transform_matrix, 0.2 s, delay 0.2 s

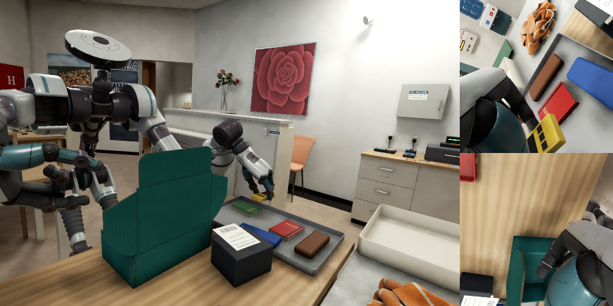R 813 -294 1084, 24 93 -28, -42 -16 -89, 37, tips 22 18 153, 21 98 154, 8 54 93. L 827 270 933, 5 44 -90, -100 8 -1, 23, tips 21 -27 153, 22 -86 155, 9 -54 80. Camera 1272 -435 1238, -64 74 -20, 74 67 7
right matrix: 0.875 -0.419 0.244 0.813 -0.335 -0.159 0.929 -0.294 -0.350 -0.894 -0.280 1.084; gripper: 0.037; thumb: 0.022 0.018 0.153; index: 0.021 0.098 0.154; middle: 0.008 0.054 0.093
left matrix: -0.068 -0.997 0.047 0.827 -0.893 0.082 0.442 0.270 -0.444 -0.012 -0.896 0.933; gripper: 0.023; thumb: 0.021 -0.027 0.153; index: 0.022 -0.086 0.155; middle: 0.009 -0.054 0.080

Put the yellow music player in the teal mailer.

right matrix: 0.874 -0.419 0.245 0.813 -0.336 -0.159 0.928 -0.294 -0.350 -0.894 -0.280 1.084; gripper: 0.038; index: 0.022 0.098 0.155
left matrix: -0.335 -0.928 0.164 0.781 -0.833 0.373 0.408 0.208 -0.440 0.001 -0.898 0.952; gripper: 0.008; thumb: 0.022 -0.043 0.150; index: 0.024 -0.070 0.152; middle: 0.009 -0.056 0.079
